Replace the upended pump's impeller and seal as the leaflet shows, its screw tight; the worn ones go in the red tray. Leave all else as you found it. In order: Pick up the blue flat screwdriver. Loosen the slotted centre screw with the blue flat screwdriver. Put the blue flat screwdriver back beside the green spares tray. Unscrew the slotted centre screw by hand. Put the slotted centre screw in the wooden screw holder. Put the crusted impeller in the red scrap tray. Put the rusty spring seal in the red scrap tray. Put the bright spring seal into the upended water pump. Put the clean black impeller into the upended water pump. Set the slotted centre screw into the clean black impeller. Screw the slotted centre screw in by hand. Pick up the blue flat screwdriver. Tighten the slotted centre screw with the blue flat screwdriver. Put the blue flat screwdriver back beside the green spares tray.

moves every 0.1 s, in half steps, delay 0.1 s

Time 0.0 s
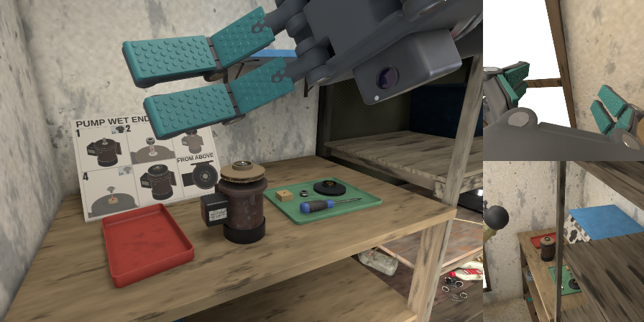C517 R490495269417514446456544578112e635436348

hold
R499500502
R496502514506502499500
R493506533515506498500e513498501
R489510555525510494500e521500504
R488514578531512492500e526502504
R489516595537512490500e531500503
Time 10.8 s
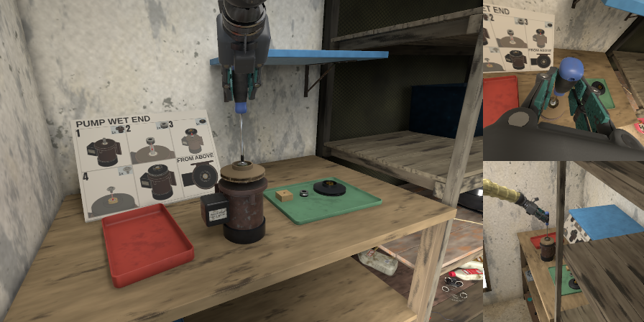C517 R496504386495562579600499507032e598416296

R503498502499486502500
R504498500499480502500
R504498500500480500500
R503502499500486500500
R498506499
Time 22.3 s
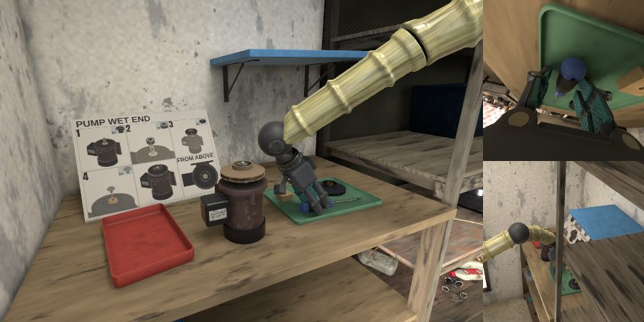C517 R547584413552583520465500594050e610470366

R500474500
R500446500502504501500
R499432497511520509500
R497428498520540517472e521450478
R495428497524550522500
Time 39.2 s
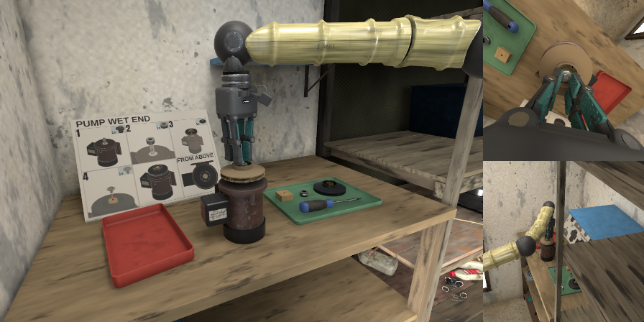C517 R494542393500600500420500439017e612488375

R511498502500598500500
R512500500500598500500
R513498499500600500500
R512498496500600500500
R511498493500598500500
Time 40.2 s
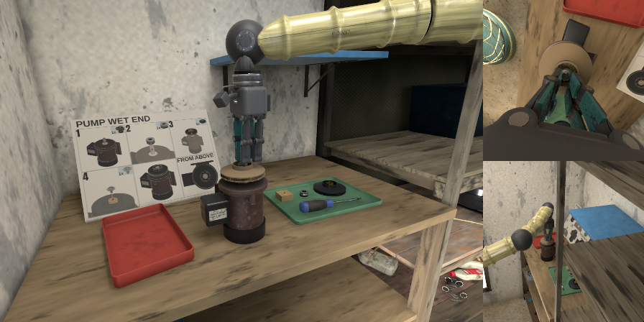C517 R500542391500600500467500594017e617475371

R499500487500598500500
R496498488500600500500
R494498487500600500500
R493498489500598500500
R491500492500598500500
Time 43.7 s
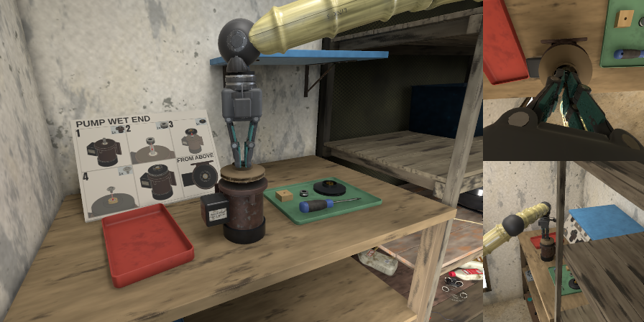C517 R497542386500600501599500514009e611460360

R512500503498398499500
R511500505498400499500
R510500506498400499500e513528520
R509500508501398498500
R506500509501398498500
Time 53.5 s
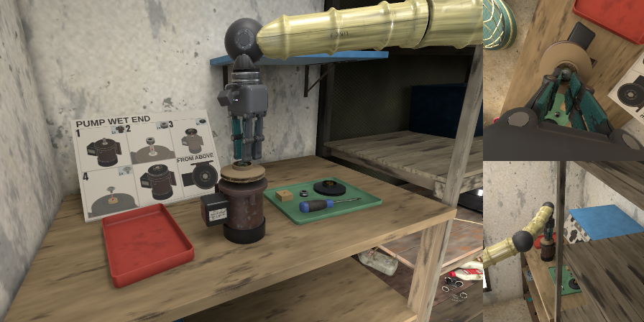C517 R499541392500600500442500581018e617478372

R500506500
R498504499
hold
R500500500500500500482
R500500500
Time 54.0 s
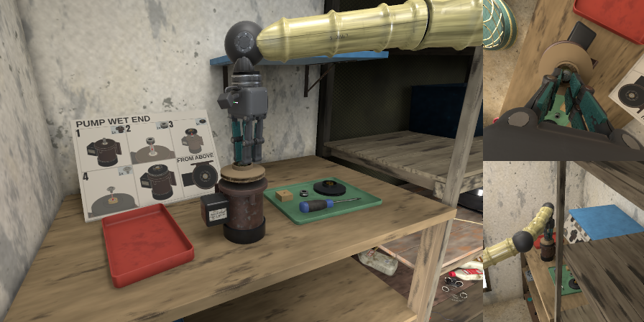C517 R499542392500600500442500581018e617479372

hold
hold
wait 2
R497500501500476500500
R495500504500450500500
R492500505500426500500
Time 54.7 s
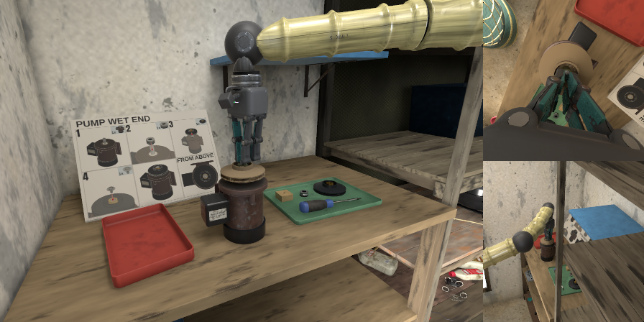C517 R499542392500600500436500577009e617479373

R490500505500410500500
R489500502500400500500
R487500501500398500500
R487500499500396500500
R487500494502394501500
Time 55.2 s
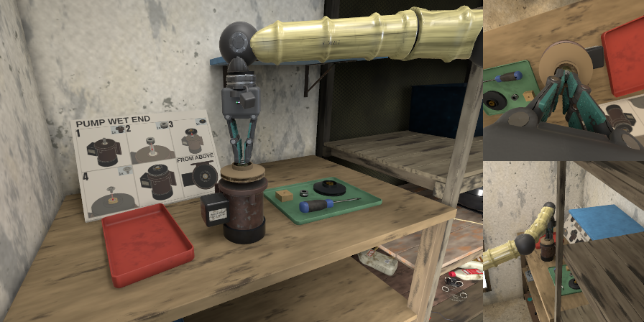C517 R496542394500600500400501504009e614485374

R488500492502396501500
R489500491500398500500
R494500491498422499500
R497498493497452501500
R500498496499476502500
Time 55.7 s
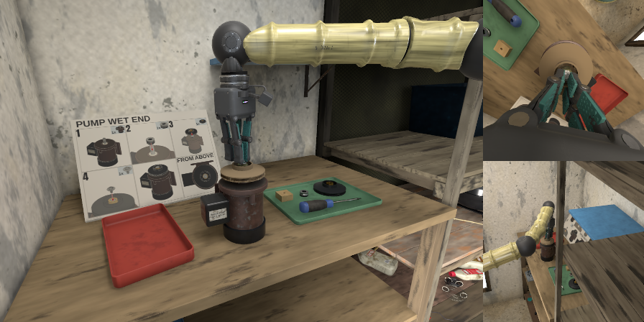C517 R493542392501600500436501423009e611490375

R501498498500492500500
hold
hold
R503498499500500500510
R503498499500500500508
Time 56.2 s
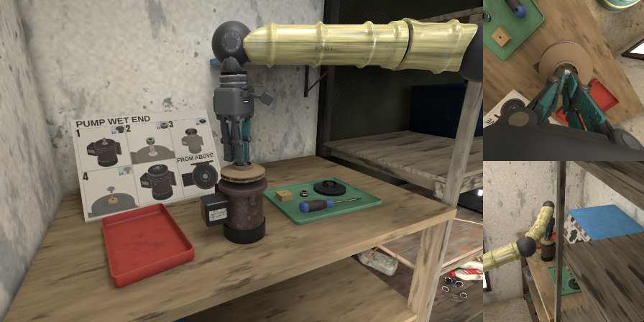C517 R493542392500600500445500417009e611490375

hold
hold
R500500500500512500500
R501498503500532500500
R504496505500556500500
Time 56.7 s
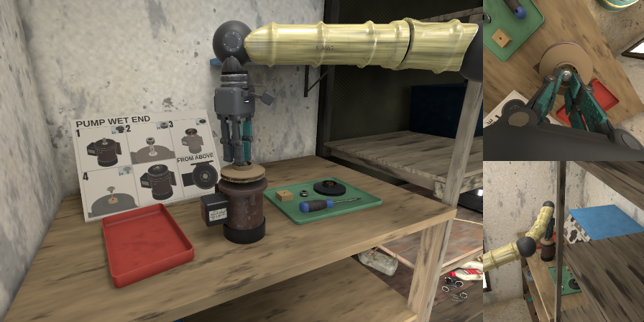C517 R493542392500600500442500418017e611490375

R508496505500582500500
R511498505500596500500
R511498505500598500500
R511498502500600500500
R513500499500598500500
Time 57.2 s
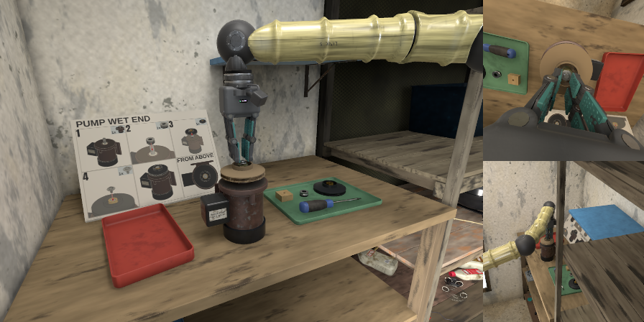C517 R495541394500600500402500481017e613486374

R512498496500598500500
R511498493500600500500
R510498492500600500500
R508498491500600500500
R508500491500600500500
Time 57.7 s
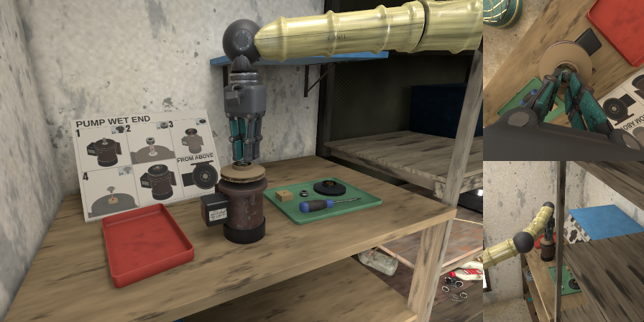C517 R498541392500600500427500568017e616480373

R506500487499600502500
R502500485499598502500
R501498487500598500500
R496498488500600500500
R494498487500600500500
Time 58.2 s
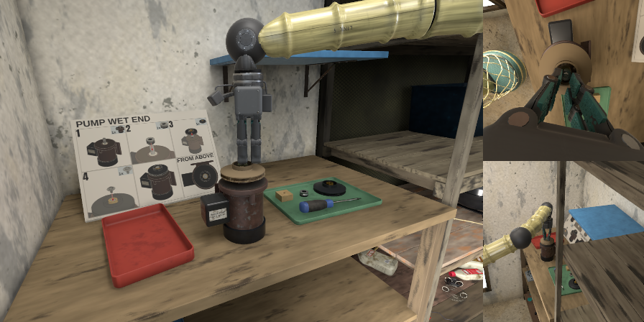C517 R500542389500600500513500599017e617472369

R493500489500598500500
R492500490500598500500
R489500491500600500500
R488498493500600500500
R489498495500600500500
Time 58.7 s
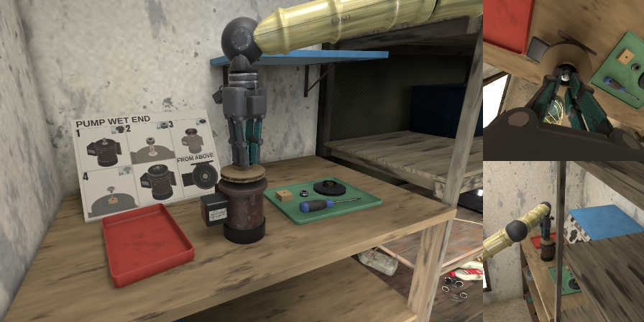C517 R498542387500600500588500548017e613464364

R488498500500598500500
R487498501500598500500
R486500503500600500500
R490500505502600501500
R490502508502598501500e474472467
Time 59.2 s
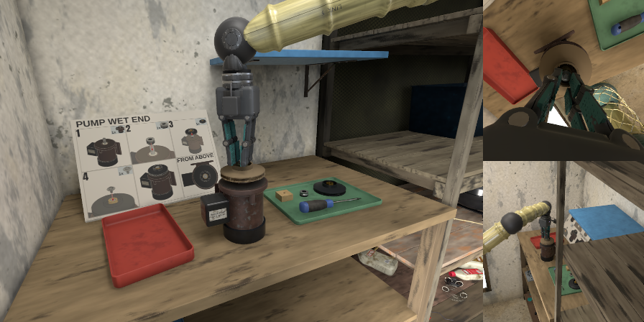C517 R494541386501600499590499456017e607457356

R493502507500586500500e474476470
R494502506500562500500
R498502503500534500483
R501500503500514500500
R500500500
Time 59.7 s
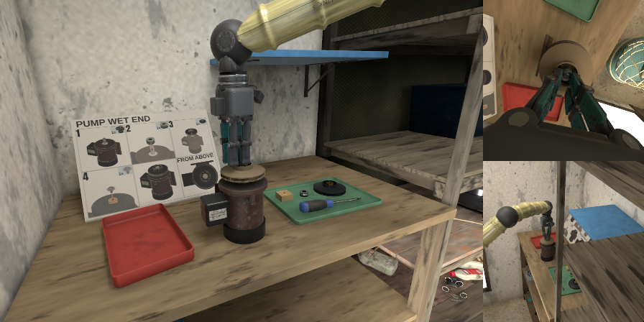C517 R493542388500600500543500410017e601452350

hold
hold
hold
R500500496500476500500
R503500495500450500500
R505500492500428500500
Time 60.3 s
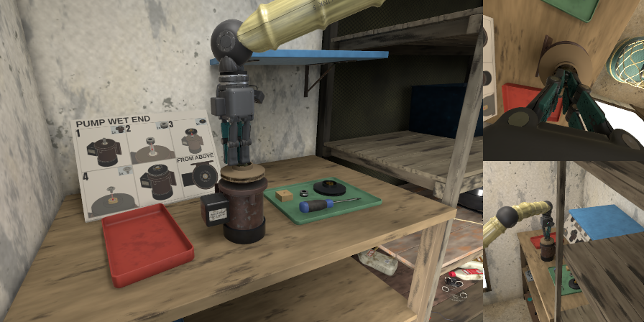C517 R493542388500600500548500412009e602452350

R508500491500410500500
R510500492500402500500
R511500493499402502500
R514500497497400501500
R513500499498400499500
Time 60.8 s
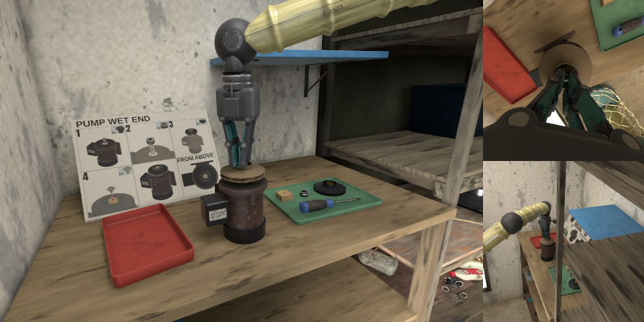C517 R495542386500600501597500476009e609458358

R513500501498400499500
R512500503500402500500
R511500505500402500500
R509500508500400500500
R508500510501402498500
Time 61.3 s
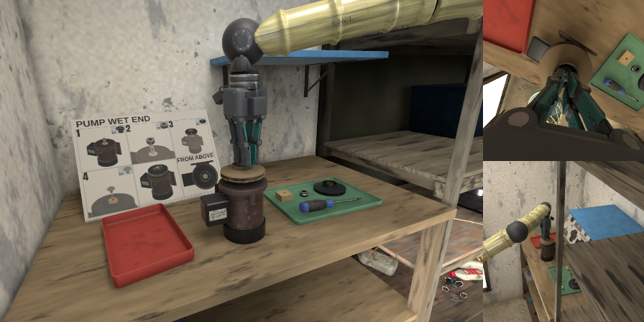C517 R498542387500600500576500565009e615466366

R505500510501402498500
R504500512500400500500
R501500513500400500500
R500500512501402498500
R497500512501402498500
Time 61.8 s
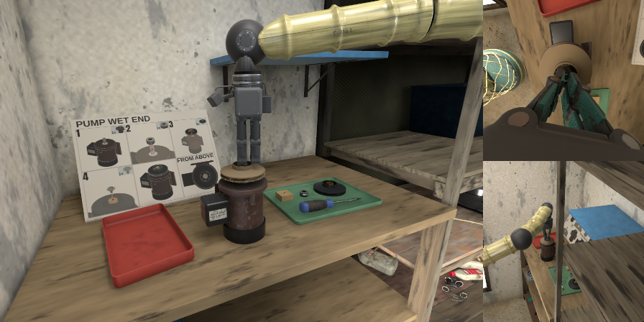C517 R500542390500600500491500600009e618475371

R495500511500400500500
R494500510500400500500
R490500508500402500500
R490500505500402500500
R488500504502402501500
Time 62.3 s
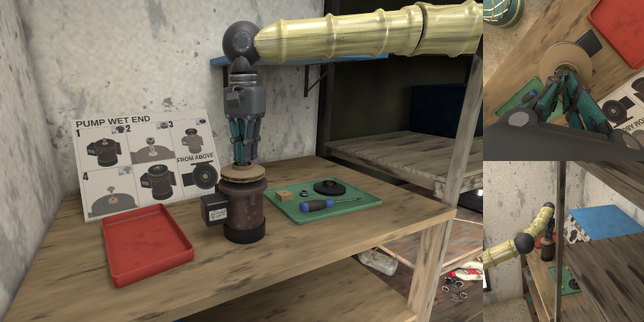C517 R498542393500600499414501551009e616483374

R489500502502400501500
R488500500502402501500
R488500497500400500500
R489500495500400500500
R490498494500404500500
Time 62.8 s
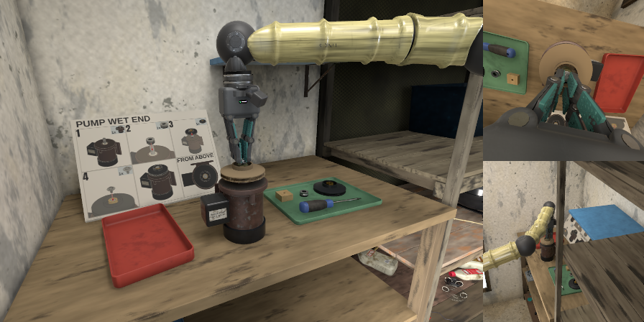C517 R495542393500600500408500461009e612488375

R494494494500428500500
R496492495500454500500
R498494496500478500500
R498498499
hold
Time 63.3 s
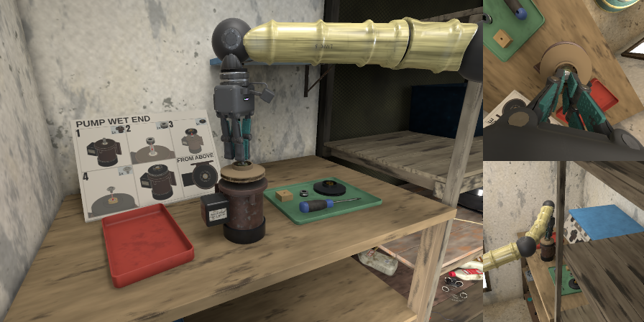C517 R493541392501600500445500417009e611490375

hold
R502488497502502501500
R507476493502508501500
R526464486500524500500
R550460482498542499500
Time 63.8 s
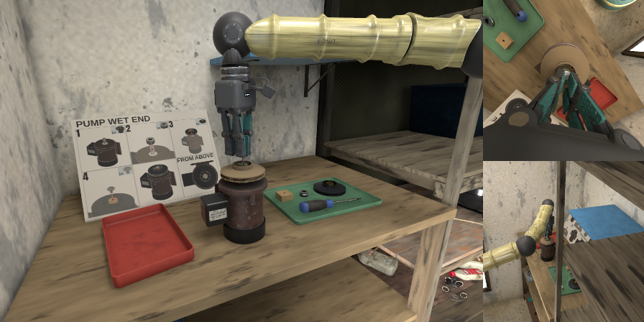C517 R494537391500600500441500419009e612489375

R571468488498556499500
R585484500498562499500
R585502516498564499500
R579518529498566499500
R570534542498566499500
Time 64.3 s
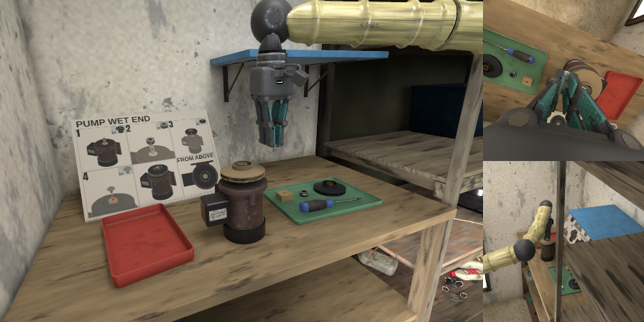C517 R514533391500600500407500462009e631483377

R564550555500566500500
R553562567500562500500
R539566570500556500500
R527568574500554500500
R520566577500552500500
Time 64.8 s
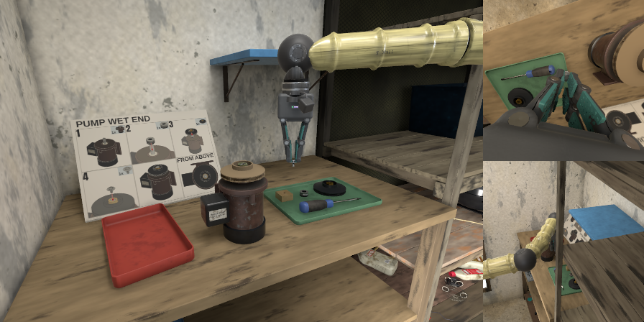C517 R529549408500600499402500520009e645487381

R515568578502548501500
R509568579503544499500
R503566580503538499500
R502564579502532501500
R500554567502520501500
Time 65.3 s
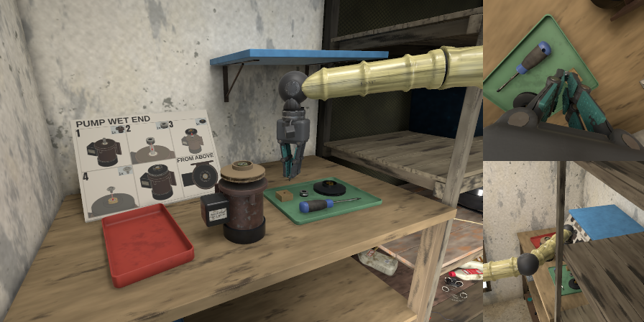C517 R532567430501600499419501559009e642496383

R499540549502510501500
R498520525
R498504506
hold
hold
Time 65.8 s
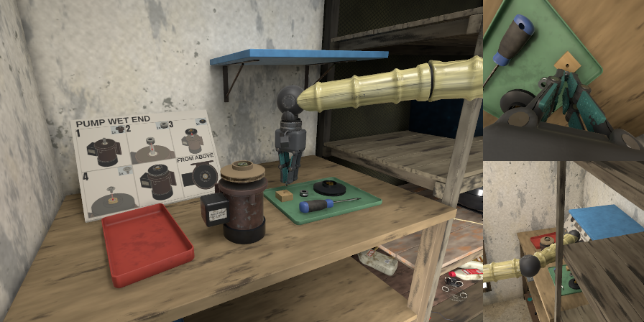C517 R533575439500600500424500565009e638502384

R494506494
R489512488
R489516488
R491516492
R496516495
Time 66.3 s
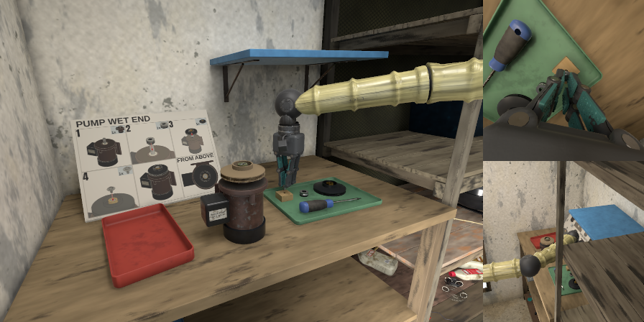C517 R531578437500600500424500565009e637503384

R498516499
R498516499
R498514499
hold
hold
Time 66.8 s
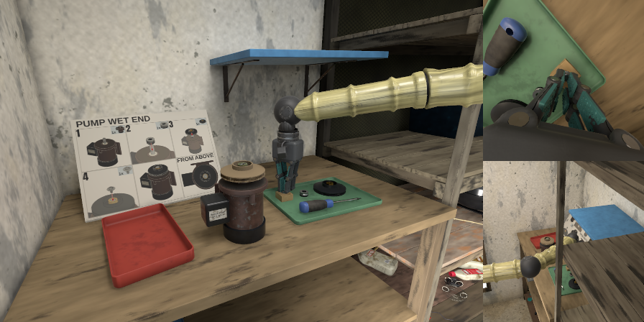C517 R530582437500600500424500565009e636505384

hold
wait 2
R498498499500500500512
hold
hold
R501498498
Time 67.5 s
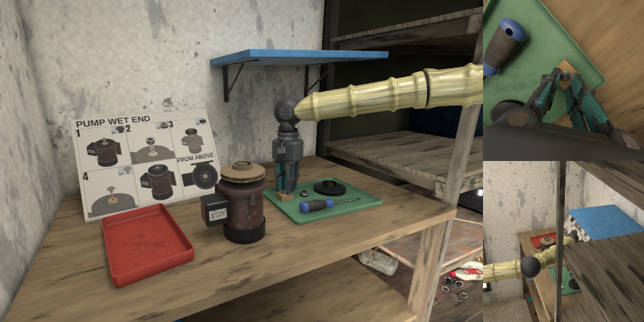C517 R530582437500600500424500565021e636505384

hold
hold
hold
R495480492502508501500
R491458480504518505500
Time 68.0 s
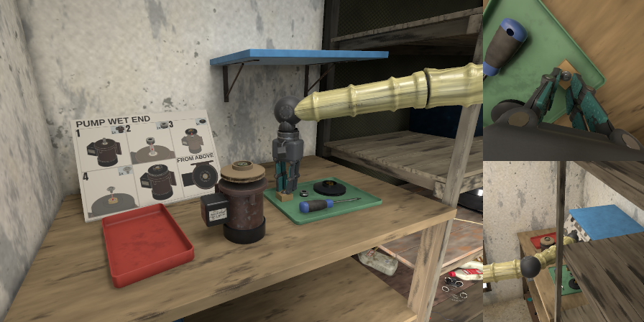C517 R530581436500600500424500565021e636505384

R481434462506534509500
R474420448507548511500
R468412439508554514500
R465414440505556518540
R464414441503556518540
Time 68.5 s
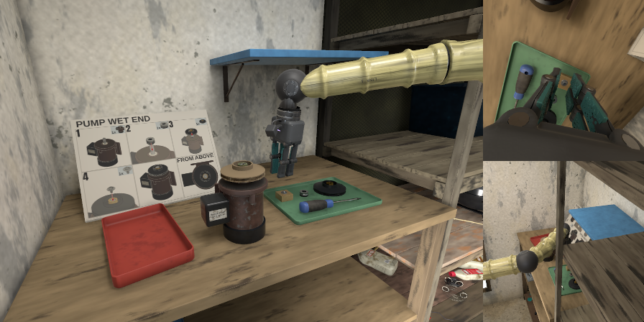C517 R524562424491599508456488589021e641493382

R461412442502558520540
R457414442500558522540
R450420440499558523540e493454481
R443434437498560525536
R435452435497560527500
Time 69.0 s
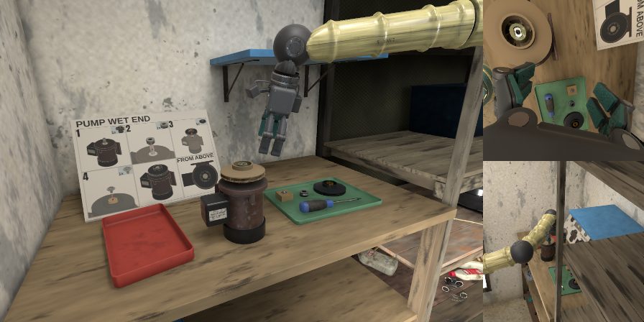C517 R511539408478596519512484598111e642478377

R428482431496560528500
R427510432493558529500
R444532450493546526500
R468540475494532520500
R488528493497518512500
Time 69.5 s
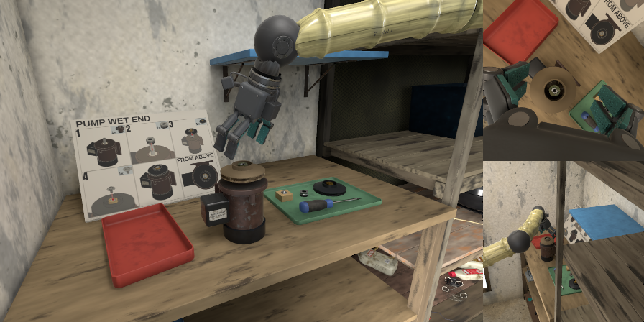C517 R494539392467590528561497579112e632469372

hold
hold
hold
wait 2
R500500500
R499500502
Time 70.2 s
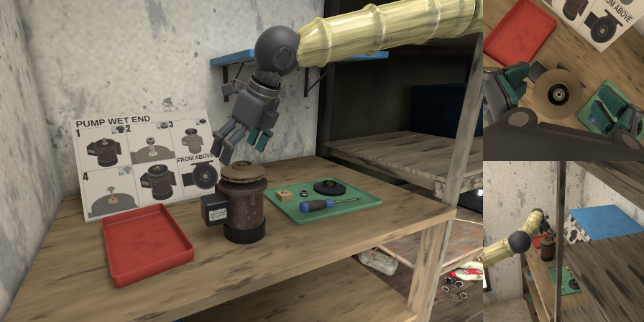C517 R494541392466589529565500576112e631470372

hold
hold
hold
R500516496
R500532493
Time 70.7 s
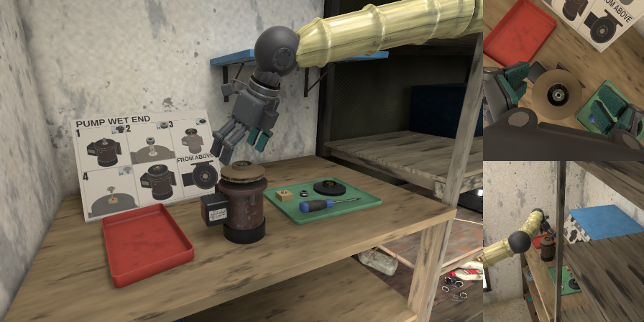C517 R494542392466589529565500576112e631470372

R500538496
R501532498
R500518500
hold
hold
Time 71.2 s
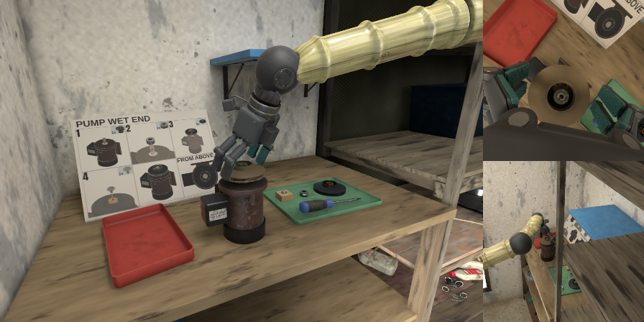C517 R494550392466589529565500576112e630473373

R499500497500500500460
R499500497500500500460
R500500500500500500460
R500498500500500500490
R500500500500500500490
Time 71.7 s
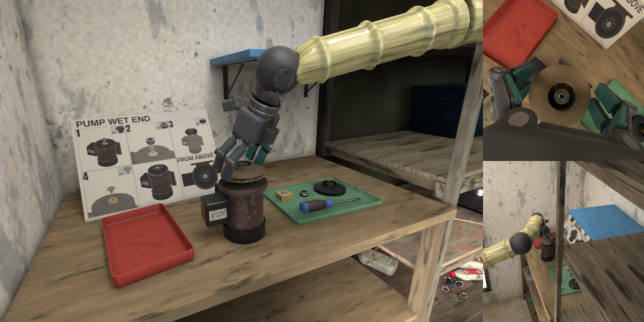C517 R494550392466589529565500576103e630473373

R500500500500500500490
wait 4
R500484500
R500468500
R498458499
R496456500500498500500
R479448499500494500500
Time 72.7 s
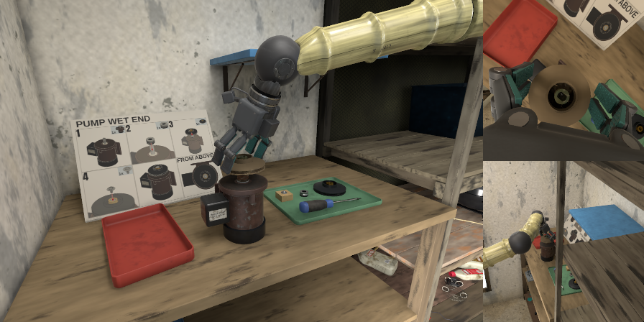C517 R494544392466589529565500576103e631471372

R459444498499488497500
R429454495499486497500
R408472496500484500500
R398488497500484500500
R397498498500484500500
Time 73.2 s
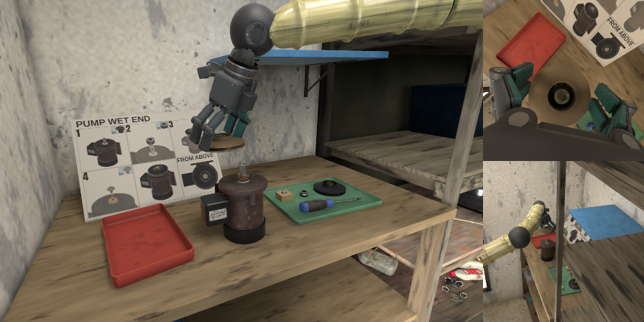C517 R479532391464590525556500583103e619470369

R397510498502482501500
R400522498502482501500
R402534497501484503500
R408546499501484503500
R418560498501482503500
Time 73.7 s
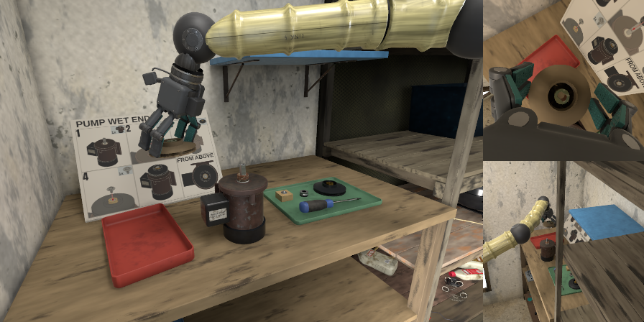C517 R452536391461591518542500591103e592482363

R427572499502482504500
R442584501502484504500
R457592501502484504500
R469596500502484504500
R477600499502484501500
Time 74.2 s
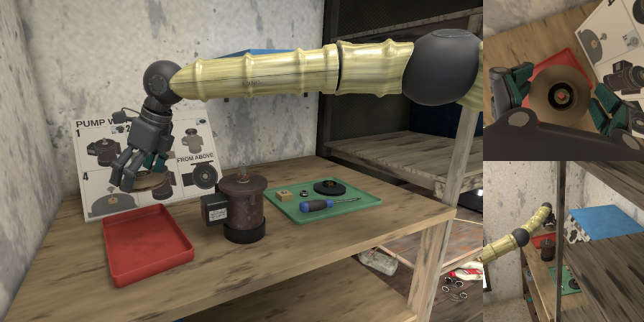C517 R433557391458590511526501597103e575500358

R486596500502484501500
R493588500501486503500
R498564499501492503500
R501544498
R500532500500498500500
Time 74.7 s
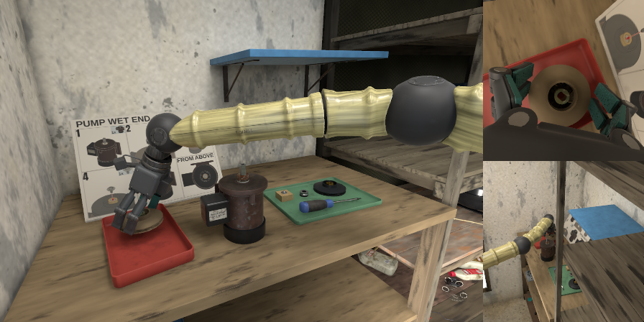C517 R430581390455589506513500599103e571516359

R500530500500498500510
R500520500
hold
hold
hold
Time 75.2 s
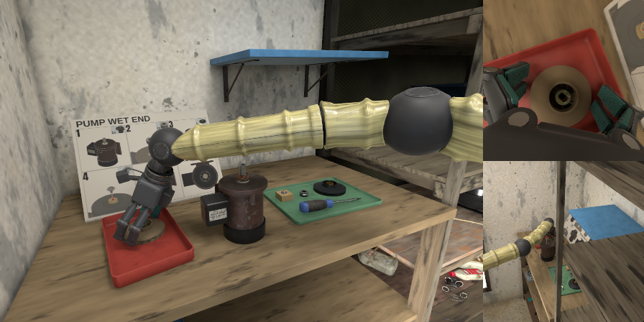C517 R430587390455589505512500599112e571520359

hold
R500478500
R501452498500502500460
R503426499501508498460
R507416500499516497460
